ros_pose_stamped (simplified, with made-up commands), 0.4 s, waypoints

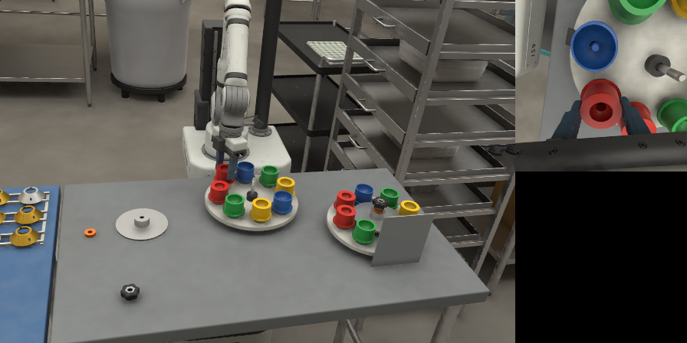R 329 -52 88, 2 -6 -100, 91 41 0, 51. Base. Camera 1642 -316 912, -82 23 -52, 21 97 10
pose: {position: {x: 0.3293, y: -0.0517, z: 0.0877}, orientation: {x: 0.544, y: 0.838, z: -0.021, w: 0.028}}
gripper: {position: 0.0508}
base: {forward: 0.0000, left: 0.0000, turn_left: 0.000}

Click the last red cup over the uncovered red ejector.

pose: {position: {x: 0.3294, y: -0.0516, z: 0.0711}, orientation: {x: 0.544, y: 0.838, z: -0.020, w: 0.028}}
gripper: {position: 0.0421}
base: {forward: 0.0001, left: 0.0000, turn_left: 0.000}
